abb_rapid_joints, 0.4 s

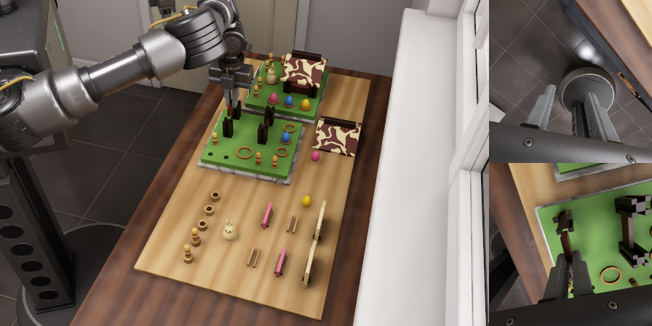R joints 106 -3 -113 79 -70 20 -69, 544 -3 128, 0 0 -100, 88 -48 0, 7. L joints 128 44 -119 132 -71 19 -2, 409 290 210, 0 0 -100, 6 -100 0, 40. Torso joints 747. Camera 339 -1046 1006, 16 67 -73, 97 -22 0
T_ROB_R: MoveAbsJ [105.9,-3.4,-112.6,79.1,-69.8,20.0,-68.7], vmax, fine, tool0;
T_ROB_R: g_MoveTo 7.5;
T_ROB_L: MoveAbsJ [127.9,43.6,-118.5,131.8,-71.5,19.3,-1.7], vmax, fine, tool0;
T_ROB_L: g_MoveTo 40.0;
Set_torso [747.4];

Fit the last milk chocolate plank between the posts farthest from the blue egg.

T_ROB_R: MoveAbsJ [103.0,-4.2,-114.1,78.0,-68.6,17.9,-68.9], vmax, fine, tool0;
T_ROB_R: g_MoveTo 7.8;
